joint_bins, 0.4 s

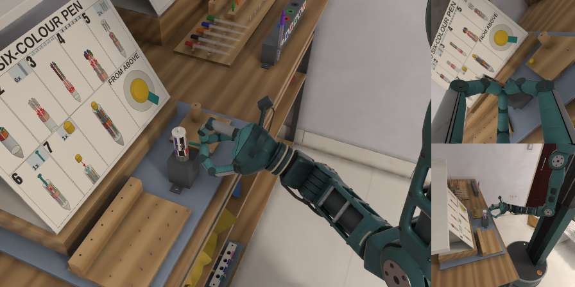R joints 42 -17 91 130 -60 45, 452 -110 121, 96 -2 -28, -28 -14 -95, 8, tips 0 -12 136, 10 6 137, -11 6 137. Torso joints 708. Base. Camera 146 419 760, 32 -61 -73, -89 -46 0

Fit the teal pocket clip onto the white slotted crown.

134 128 185 23 144 229 0 128 128 128 128 128 128 128 128 128 128 128 128 128
